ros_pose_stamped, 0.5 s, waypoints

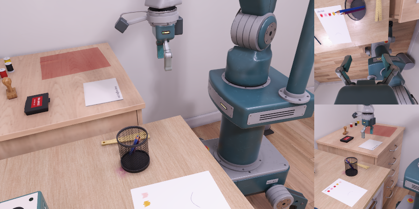R 358 184 270, 0 0 -100, 0 -100 0, 68. Camera 476 727 506, -15 -83 -53, -98 20 -4
pose: {position: {x: 0.3578, y: 0.1840, z: 0.2700}, orientation: {x: 1.000, y: 0.000, z: -0.001, w: 0.001}}
gripper: {position: 0.0682}

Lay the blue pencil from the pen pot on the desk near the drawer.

pose: {position: {x: 0.3641, y: 0.2284, z: 0.2217}, orientation: {x: 0.963, y: 0.110, z: 0.227, w: 0.097}}
gripper: {position: 0.0221}
